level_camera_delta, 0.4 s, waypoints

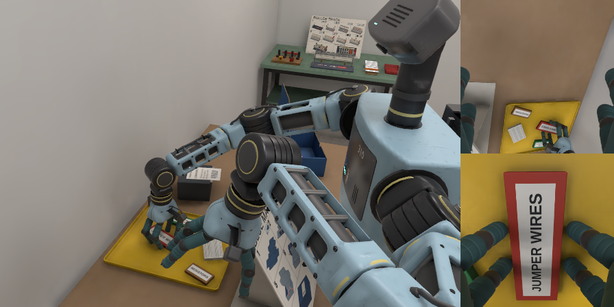R -164 777 870, 0 100 0, -62 0 -79, 49, tips 19 -33 131, 19 32 131, -19 32 131, -19 -31 131. L -16 465 455, -35 94 3, -93 -35 8, 112, tips 18 66 131, 19 -65 131, -19 -66 131, -19 66 131. Base. Camera 795, 2 49 87, 100 -4 0

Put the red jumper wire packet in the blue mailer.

R500502500500499500479t500507500i500496501m500496501r500504501 L499500500t500500500i500500500m500500500r500500500 B500500499
